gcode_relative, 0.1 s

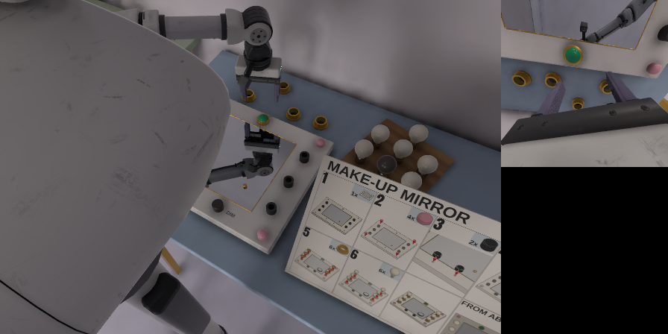R 681 64 88, 3 1 -100, -37 93 0, 78. Base. Camera 96 -313 787, 44 33 -83, 53 -85 -6

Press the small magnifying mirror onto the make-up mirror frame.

G91 G1 X18.9 Y15.1 Z-2.7 A0.3 B-0.6 C2.1 S77.5
